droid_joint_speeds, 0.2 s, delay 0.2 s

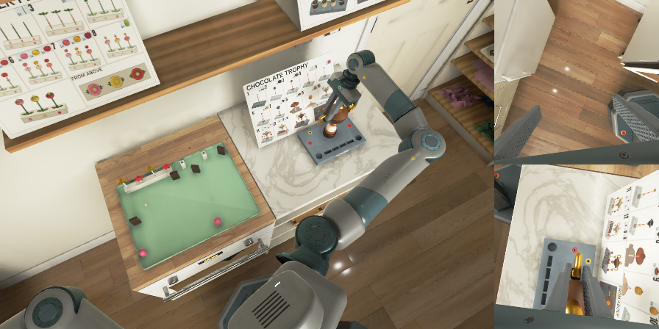R joints 83 115 -76 86 -73 96 96, 241 -772 1068, 14 22 -97, 84 -54 0, 20. L joints 99 -7 90 91 81 91 95, 559 553 1072, 0 0 -100, 0 -100 0, 128. Torso joints 732. Base. Camera 119 8 2063, 25 -38 -89, -85 -52 -2

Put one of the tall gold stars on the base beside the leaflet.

[0.00, 0.00, 0.00, 0.02, 0.00, -0.01, 0.02, 0.84, 0.00, 0.00, 0.00, 0.00, 0.00, 0.00, 0.00, 0.00, 0.000, 0.000, 0.000, 0.00]
